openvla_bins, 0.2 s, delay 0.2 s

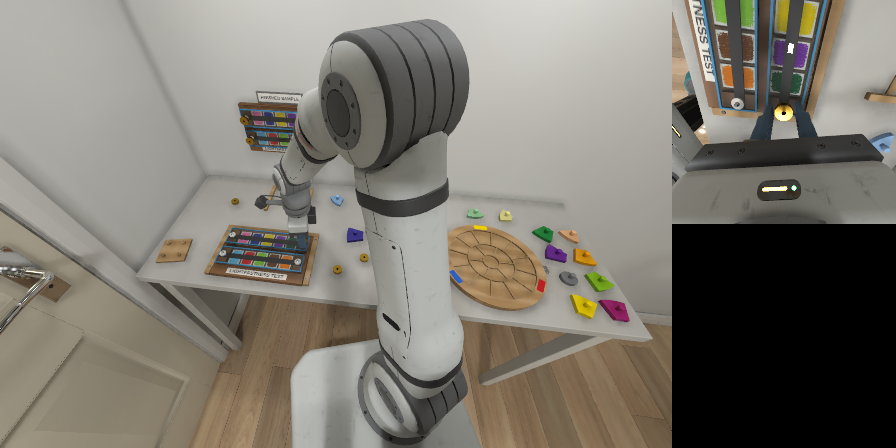R -97 42 724, 0 65 76, -8 -76 65, 30. Base. Camera 1444, 0 -66 -75

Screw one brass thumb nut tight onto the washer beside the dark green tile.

128 128 128 130 69 61 70 128 128 128
